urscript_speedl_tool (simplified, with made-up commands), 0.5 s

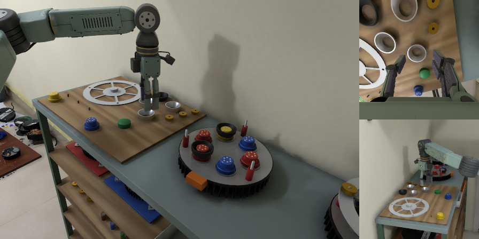R -79 357 724, 0 100 -1, 43 -1 -91, 64. Base. Camera 433, 3 50 86, 100 -7 0

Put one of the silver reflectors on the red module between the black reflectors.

speedl(in_tool([-0.002, -0.011, 0.017, 0.01, 0.00, -0.02]), a=5)
rq_move(119)
set_base([0.000, 0.000, 0.000])
